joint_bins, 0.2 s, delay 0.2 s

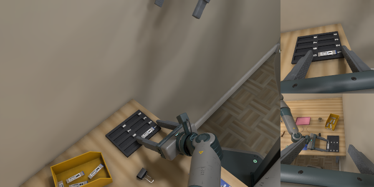R joints 162 30 -139 132 -29 18 3, 457 -20 423, 29 62 -73, 77 -60 -20, 128. L joints 75 53 -122 139 -12 -55 -90, 499 132 29, 66 -48 -58, -59 -81 1, 87. Torso joints 787. Camera 438 650 835, 12 -64 -76, -98 -18 0

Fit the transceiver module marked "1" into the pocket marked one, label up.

128 128 128 128 128 128 128 255 134 129 129 132 136 127 126 209 128
